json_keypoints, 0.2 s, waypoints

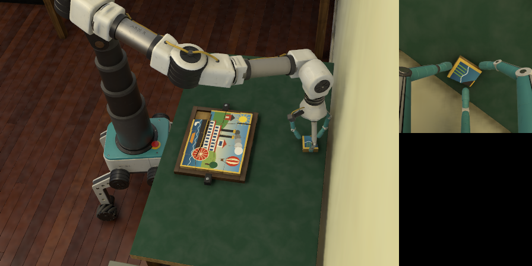R 697 -393 28, 1 0 -100, 2 100 0, 60, tips 0 -36 199, 32 18 199, -31 18 199. Base. Camera 470 -1375 1354, -8 62 -78, 99 0 -10
{"arm": {"points": [696.7, -392.6, 148.2, 696.8, -432.9, 28.4, 698.1, -353.3, 28.1], "thumb": [0.0, -36.1, 199.2], "index": [31.6, 18.0, 199.4], "middle": [-31.3, 18.3, 199.4]}, "base": [0.0, 0.0, 0.000]}

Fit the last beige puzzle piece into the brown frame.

{"arm": {"points": [695.9, -392.7, 143.3, 696.3, -433.0, 23.4, 697.6, -353.3, 23.1], "thumb": [0.0, -35.9, 199.5], "index": [31.5, 18.1, 198.8], "middle": [-31.5, 18.5, 199.5]}, "base": [0.0, -0.1, 0.000]}
